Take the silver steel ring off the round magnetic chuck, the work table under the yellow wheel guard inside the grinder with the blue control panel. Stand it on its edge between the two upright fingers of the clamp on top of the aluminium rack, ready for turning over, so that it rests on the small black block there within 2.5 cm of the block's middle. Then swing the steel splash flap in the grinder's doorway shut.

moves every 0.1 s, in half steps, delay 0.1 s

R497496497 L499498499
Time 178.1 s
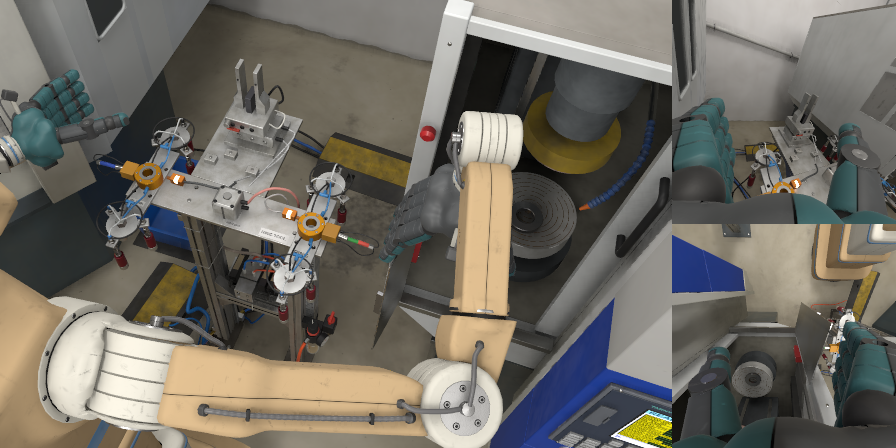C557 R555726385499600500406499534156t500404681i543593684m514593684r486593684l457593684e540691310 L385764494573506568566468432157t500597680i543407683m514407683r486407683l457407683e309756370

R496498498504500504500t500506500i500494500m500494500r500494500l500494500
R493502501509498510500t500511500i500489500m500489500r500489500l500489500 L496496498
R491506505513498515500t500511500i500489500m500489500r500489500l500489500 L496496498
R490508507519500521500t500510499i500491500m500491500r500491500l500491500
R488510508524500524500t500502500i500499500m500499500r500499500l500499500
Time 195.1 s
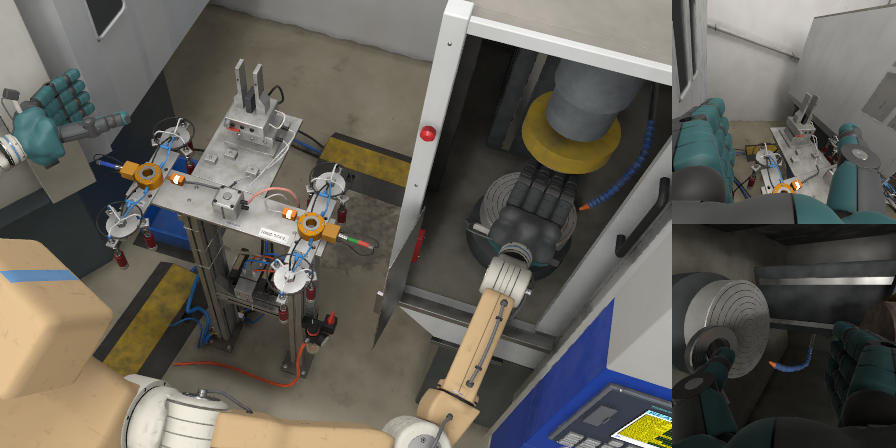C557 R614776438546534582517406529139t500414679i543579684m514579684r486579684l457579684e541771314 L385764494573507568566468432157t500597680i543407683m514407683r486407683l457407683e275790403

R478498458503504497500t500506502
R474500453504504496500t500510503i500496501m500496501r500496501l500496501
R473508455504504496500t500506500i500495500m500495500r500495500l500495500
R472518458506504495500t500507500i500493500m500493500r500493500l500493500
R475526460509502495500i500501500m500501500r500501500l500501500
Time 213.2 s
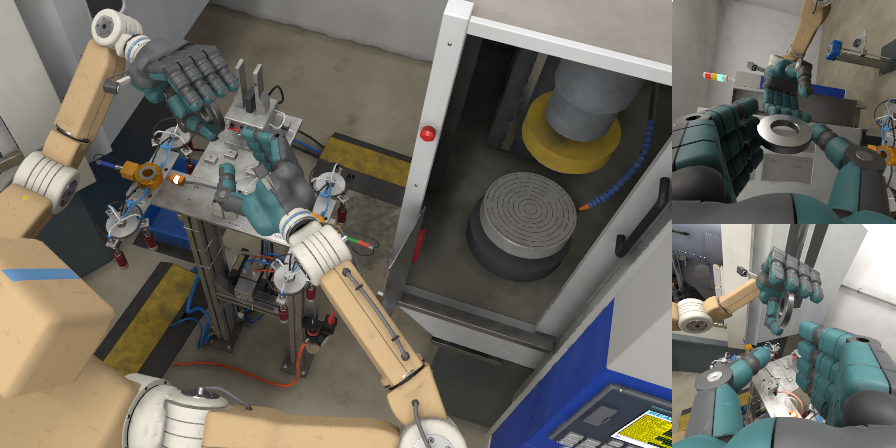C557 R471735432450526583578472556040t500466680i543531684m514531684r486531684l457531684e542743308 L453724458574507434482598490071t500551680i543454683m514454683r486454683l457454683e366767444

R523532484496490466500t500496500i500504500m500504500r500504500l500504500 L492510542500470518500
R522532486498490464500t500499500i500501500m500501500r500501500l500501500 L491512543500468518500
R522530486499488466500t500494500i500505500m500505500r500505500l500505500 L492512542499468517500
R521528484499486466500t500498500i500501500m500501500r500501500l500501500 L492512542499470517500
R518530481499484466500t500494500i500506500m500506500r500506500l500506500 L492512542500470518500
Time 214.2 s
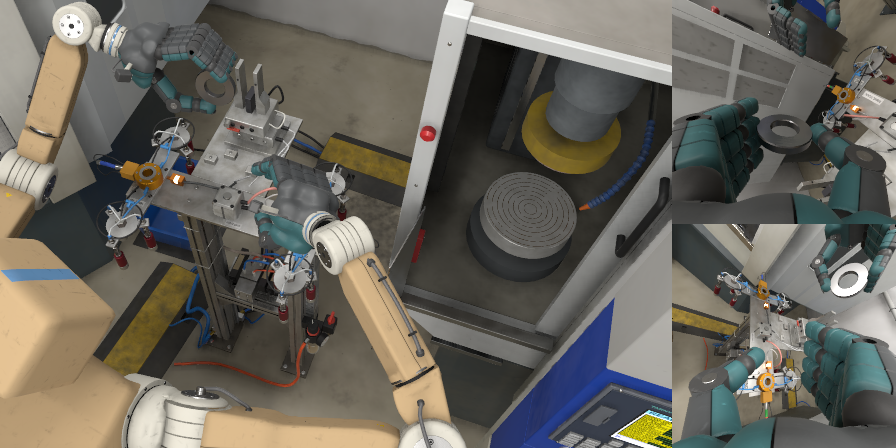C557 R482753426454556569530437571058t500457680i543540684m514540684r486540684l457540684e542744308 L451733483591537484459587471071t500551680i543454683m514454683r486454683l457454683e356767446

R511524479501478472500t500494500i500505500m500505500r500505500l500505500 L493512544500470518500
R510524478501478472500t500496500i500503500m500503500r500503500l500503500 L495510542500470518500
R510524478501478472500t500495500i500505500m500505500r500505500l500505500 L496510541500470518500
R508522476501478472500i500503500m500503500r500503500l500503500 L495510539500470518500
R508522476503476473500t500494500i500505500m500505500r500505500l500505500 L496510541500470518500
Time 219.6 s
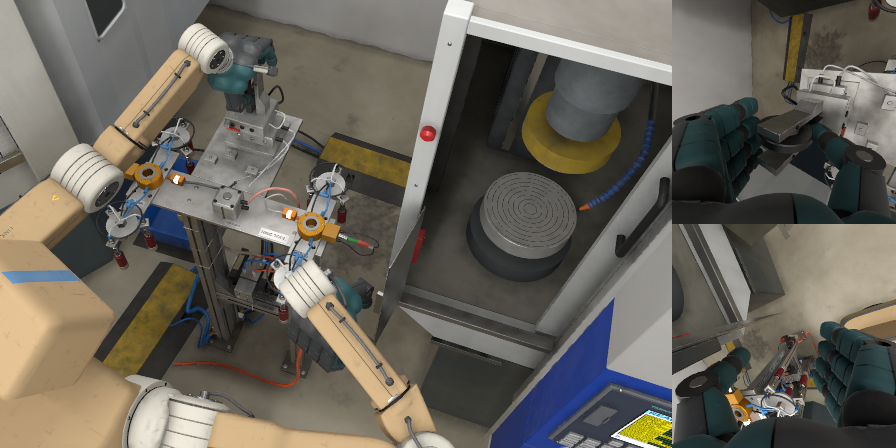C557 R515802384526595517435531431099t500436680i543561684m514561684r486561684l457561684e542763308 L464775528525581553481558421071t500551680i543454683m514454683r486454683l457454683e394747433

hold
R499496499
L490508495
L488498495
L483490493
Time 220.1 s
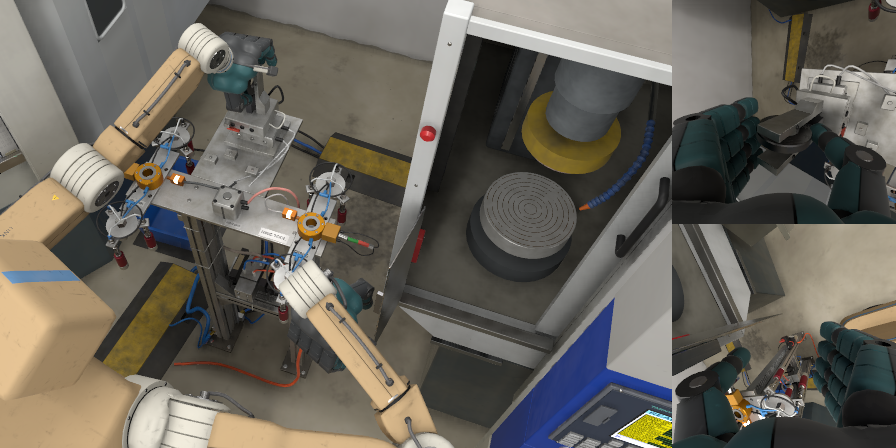C557 R516802384526595517434530431099t500436680i543561684m514561684r486561684l457561684e542763308 L464775528525581553481558421071t500551680i543454683m514454683r486454683l457454683e394747433

R497494497501500499500 L482490492
L485492492500500500500
L489498491
L493504493
L495504494
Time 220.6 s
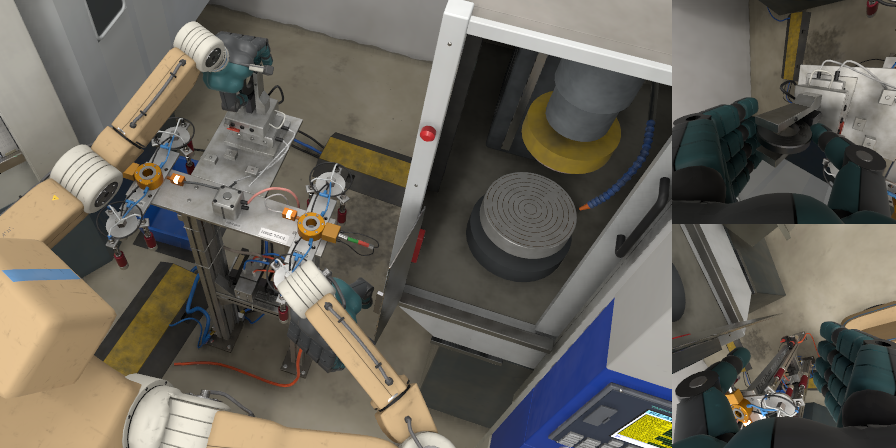C557 R515802384527595517434531431099t500436680i543561684m514561684r486561684l457561684e542762307 L462775527524581553481557420071t500551680i543454683m514454683r486454683l457454683e393750434

Lt500482498i500508499m500509499r500508499l500508499
Lt500494500i500503500m500503500r500503500l500503500
Lt500501500i500499500m500499500r500499500l500499500
Lt500501500i500499500m500499500r500499500l500499500
Lt500502500i500498500m500498500r500498500l500498500
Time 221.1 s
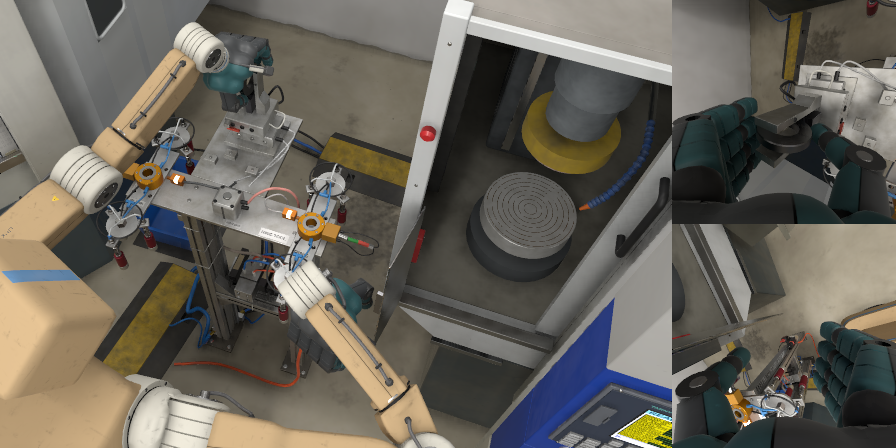C557 R515802384527595517434531431099t500436680i543561684m514561684r486561684l457561684e542762307 L462775527524581553481557420074t500552680i543453683m514452683r486453683l457453683e393750434

Lt500502500i500498500m500498500r500498500l500498500
Lt500504500i500497500m500497500r500497500l500497500
Lm500497500
Lt500502500m500497500
hold
Lt500502500i500497500m500496500r500497500l500497500
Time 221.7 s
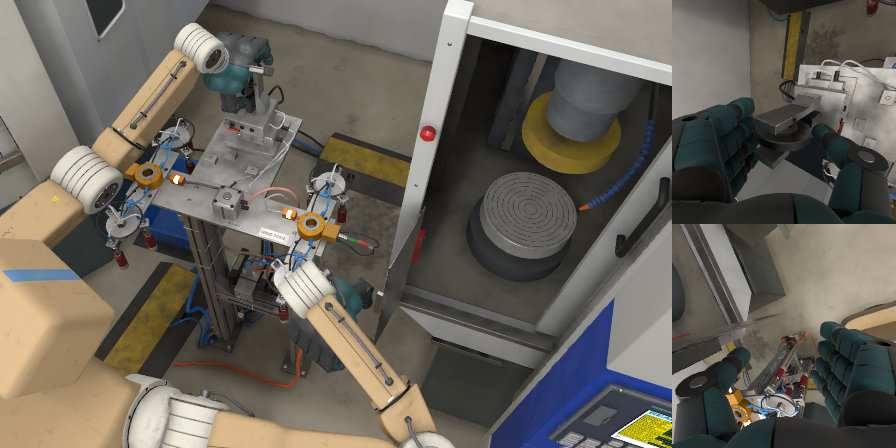C557 R515802384527595517434531431099t500436680i543561684m514561684r486561684l457561684e542762307 L462775527524582553481557420081t500555680i543449683m514449683r486449683l457449683e393750434

Lt500508500i500492500m500489500r500492500l500492500
Lt500509500i500491500m500487499r500491500l500491500
Lm500492500
Lm500497500
hold
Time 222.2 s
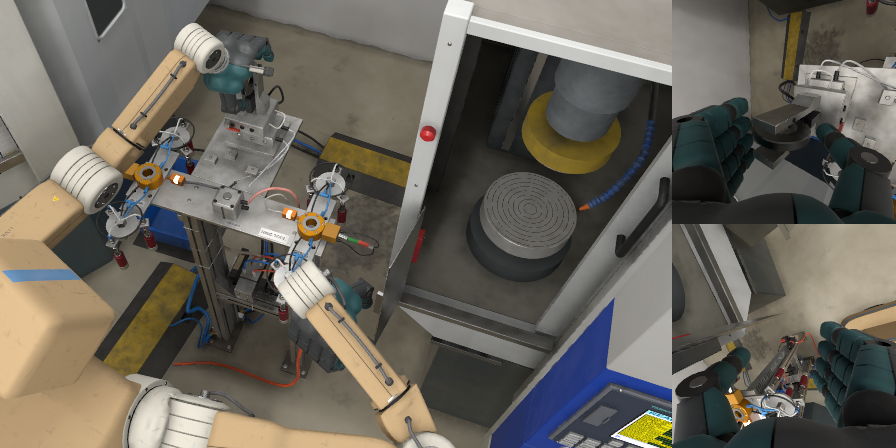C557 R515802384527595517434531431099t500436680i543561684m514561684r486561684l457561684e542762307 L462775527524582553481557420098t500563680i543439683m514439683r486439683l457439683e393750434

L495494494t500502500i500498500m500498500r500498500l500498500
L492480488t500504500i500496500m500496500r500496500l500496500
L488462481
L483446475501500499500
L480438472503504497500i500499500m500499500r500499500l500499500
L472438472509510498500
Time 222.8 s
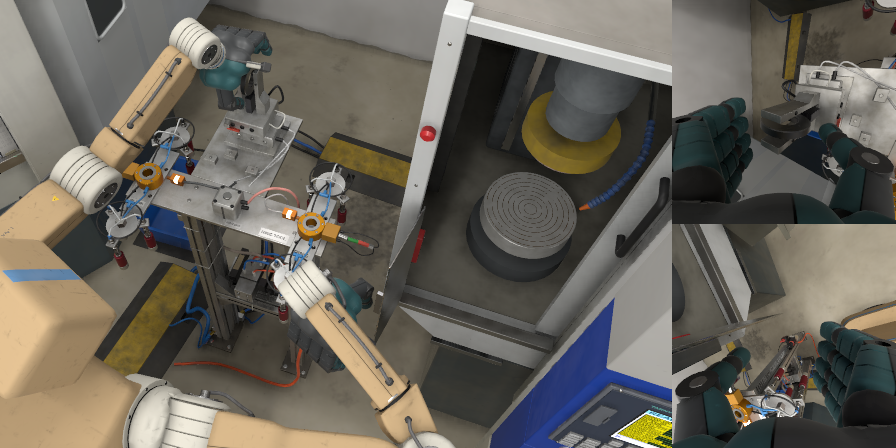C557 R515802384527595517434531431099t500436680i543561684m514561684r486561684l457561684e542762307 L460767524525581554481558421105t500566680i543436683m514436683r486436683l457436683e391752435

L463442474514514495500
L460450474515516492500
L462454475515518492500
L467460478514516495500
L475470485510512496500
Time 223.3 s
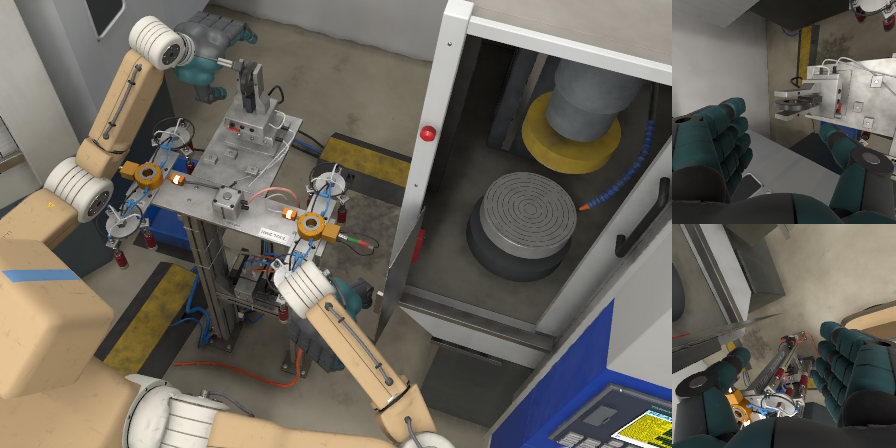C557 R515802384527595517434531431099t500436680i543561684m514561684r486561684l457561684e542762307 L451752517538571560474570434105t500567680i543436683m514436683r486436683l457436683e383766438

L486482491506506497500
L493492495
hold
hold
R516496488499512499500 L496496498
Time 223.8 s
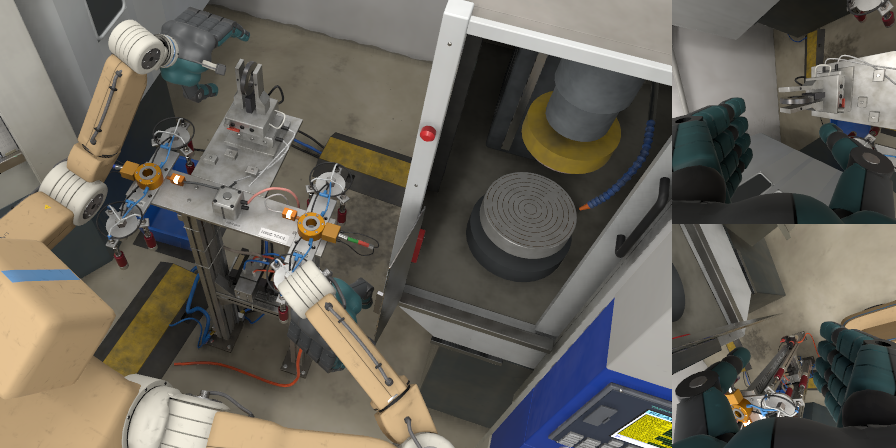C557 R515802384527595517434531431099t500436680i543561684m514561684r486561684l457561684e542762307 L449750515541568561473573438105t500567680i543436683m514436683r486436683l457436683e381767438

R535496479494524497500
R548496476496530496500
R554498479499532493500
R560500483501532489500
R566502489504526486500
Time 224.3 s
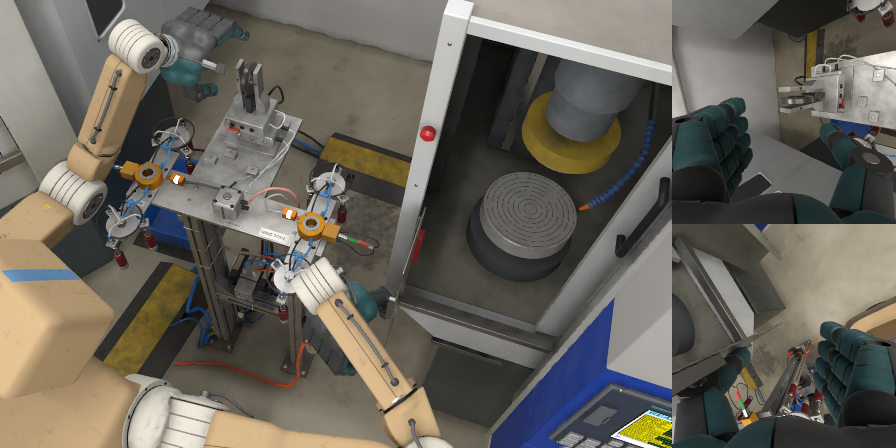C557 R527803380534594508421533448099t500436680i543561684m514561684r486561684l457561684e541757303 L449749515541568561473573437105t500567680i543436683m514436683r486436683l457436683e381767438

R568502498504518486500
R566500505504514486500
R563500513506510489500
R561500520508508490500
R559498527509506495500
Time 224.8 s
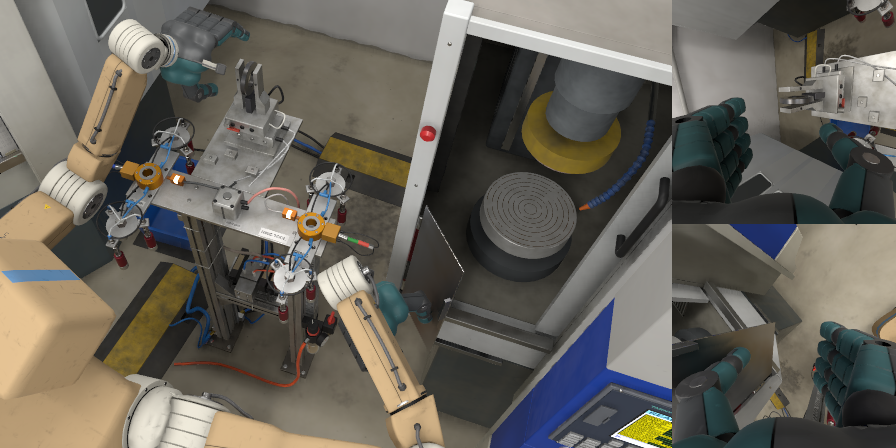C557 R546805383544590505418543462099t500436680i543561684m514561684r486561684l457561684e541761302 L449750515541568561473573437105t500567680i543436683m514436683r486436683l457436683e381767438

R553496535511504498500
R546494542514502498500
R539494546516500499500
R528494540514498501500
R515494529513498499500
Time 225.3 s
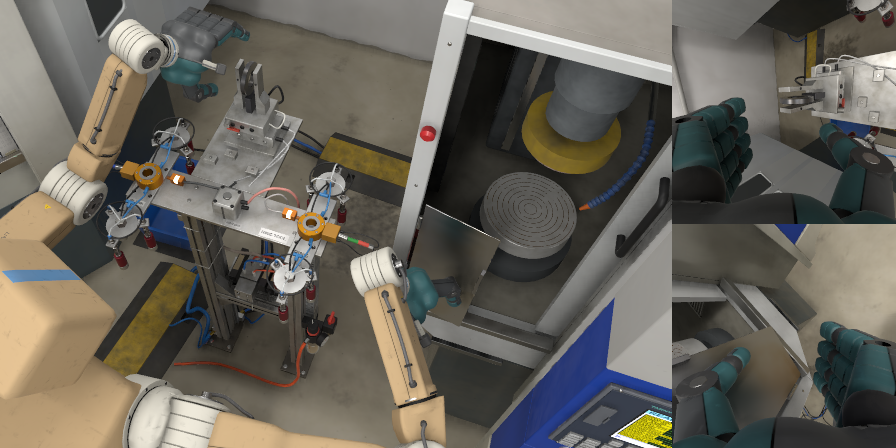C557 R559805394544589513417546469099t500436680i543561684m514561684r486561684l457561684e541767306 L449749515541568561473573437105t500567680i543436683m514436683r486436683l457436683e381767438

R506494513
hold
hold
Rt500497500
R493498498500498500500
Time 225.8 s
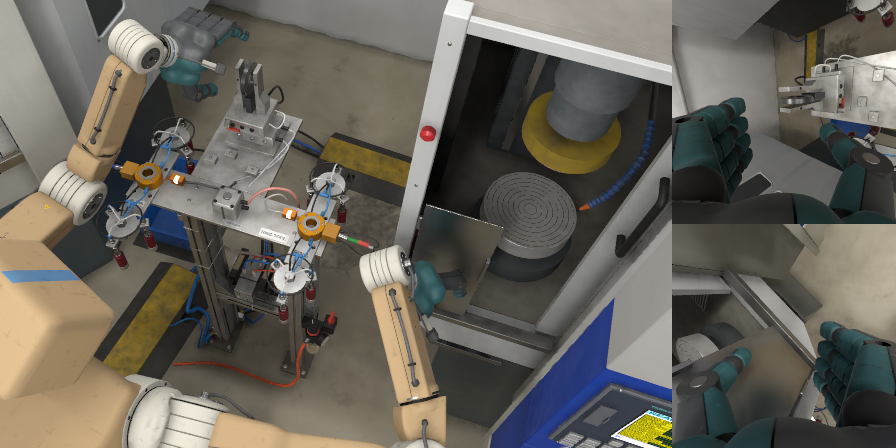C557 R561805397545588517417548471097t500437680i543561684m514561684r486561684l457561684e541768306 L449749515541568561473573437105t500567680i543436683m514436683r486436683l457436683e381767438

R482508486498498504500
R469520471498498510500t500497500
R457526458495498512500t500499500
R453528454494498514500
R460526458495500512500
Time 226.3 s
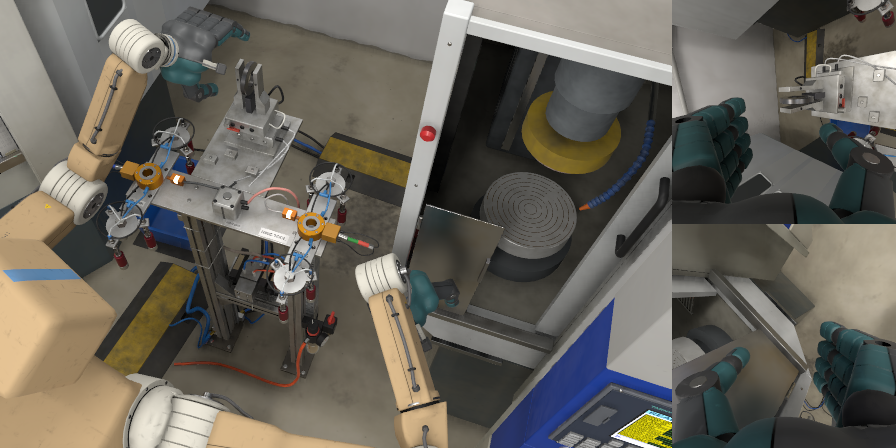C557 R555810392540590515415543470100t500435680i543561684m514561684r486561684l457561684e541762301 L449749515541568561473573437105t500567680i543436683m514436683r486436683l457436683e381767438

R471518467497500511500
R483508481
R495498491498500504500
hold
hold
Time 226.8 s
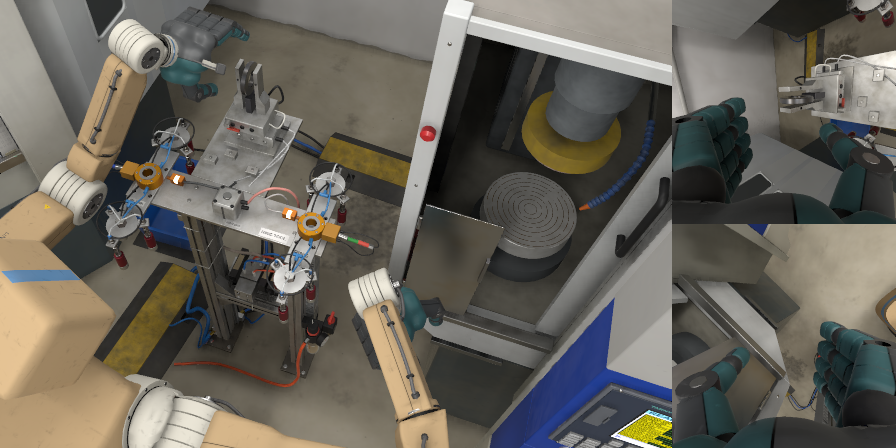C557 R549815386533594513412535468100t500435680i543561684m514561684r486561684l457561684e540754296 L449749515541568561473573437105t500567680i543436683m514436683r486436683l457436683e381767438

hold
R497494494
hold
hold
hold
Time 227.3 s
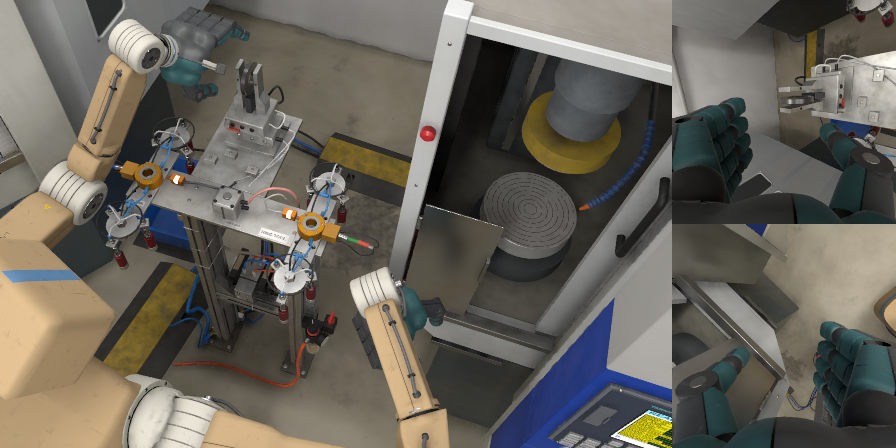C557 R549815386532594512412535468100t500435680i543561684m514561684r486561684l457561684e540754296 L449749515541568561473573437105t500567680i543436683m514436683r486436683l457436683e381767438

hold
hold
hold
hold
hold
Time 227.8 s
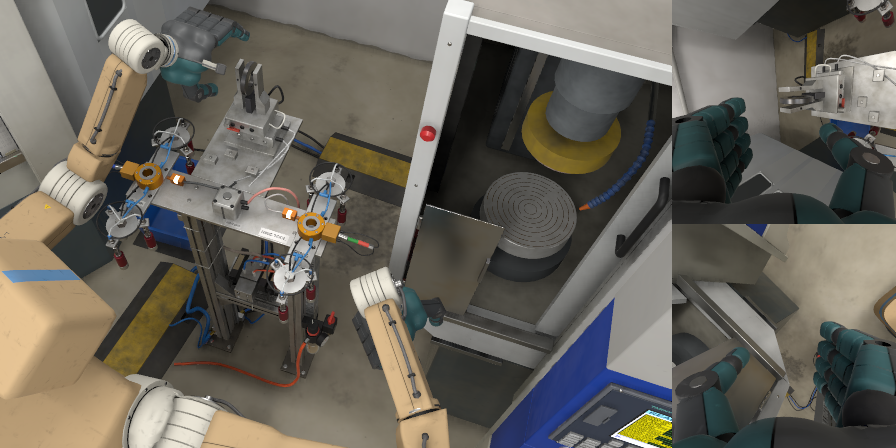C557 R549815386532594512412535468100t500435680i543561684m514561684r486561684l457561684e540754296 L449749515541568561473573437105t500567680i543436683m514436683r486436683l457436683e381767438

done
